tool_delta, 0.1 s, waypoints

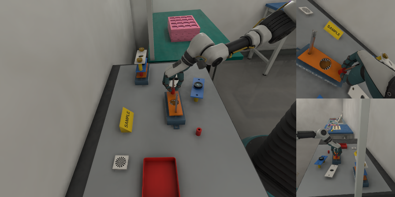R 84 462 572, 0 100 0, -100 0 1, 13, tips 15 32 124, 23 61 125, 7 60 125, -10 40 64, -21 39 58. Base. Camera 538, -5 67 74, 100 7 0

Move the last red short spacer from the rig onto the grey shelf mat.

R499500451500500501487t501511497i499495499m500495498r500500495l501501497 B500500500
